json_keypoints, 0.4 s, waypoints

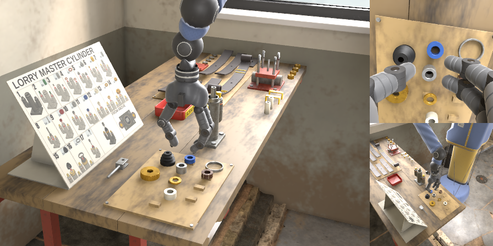R 795 10 77, -1 -2 -100, -96 28 0, 38, tips 0 -34 177, 15 27 178, -15 27 178. Base. Camera 775 1106 629, 2 -91 -41, -100 -3 2
{"arm": {"points": [796.1, 11.9, 197.0, 822.9, 1.7, 77.0, 767.3, 18.1, 77.1], "thumb": [0.0, -33.6, 176.5], "index": [15.2, 27.0, 177.8], "middle": [-15.2, 26.6, 177.7]}, "base": [0.0, 0.0, 0.000]}

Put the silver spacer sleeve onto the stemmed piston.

{"arm": {"points": [814.1, 55.3, 180.4, 838.5, 46.7, 60.4, 789.0, 60.3, 60.4], "thumb": [0.0, -28.1, 176.7], "index": [15.2, 26.9, 178.0], "middle": [-15.2, 27.1, 178.0]}}
